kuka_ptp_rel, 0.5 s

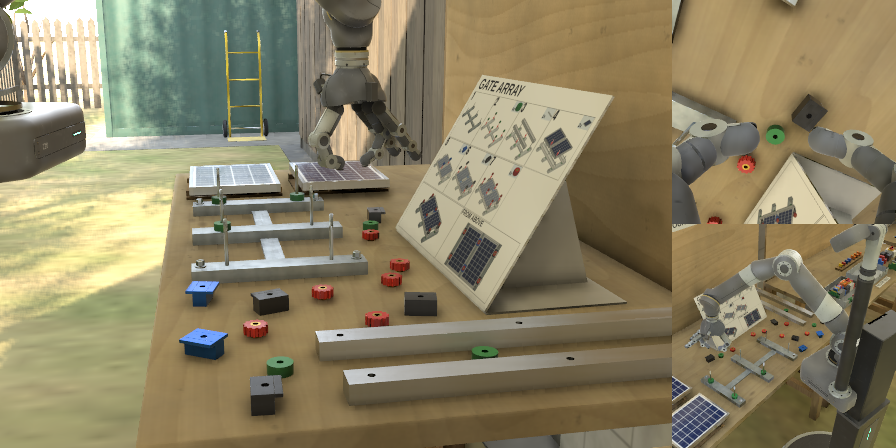R joints -24 41 10 89 -24 58 -15, 581 318 103, 0 1 -100, 80 60 1, 38, tips 0 -32 158, 30 125 157, 0 30 160, -30 124 157. Torso joints 803. Base. Camera 583 -1070 348, -2 97 -25, 100 2 -1

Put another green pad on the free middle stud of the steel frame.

PTP_REL {A1 11.80, A2 4.66, A3 10.88, A4 0.44, A5 -11.41, A6 -1.95, A7 -52.21}
GRIP(38.6)
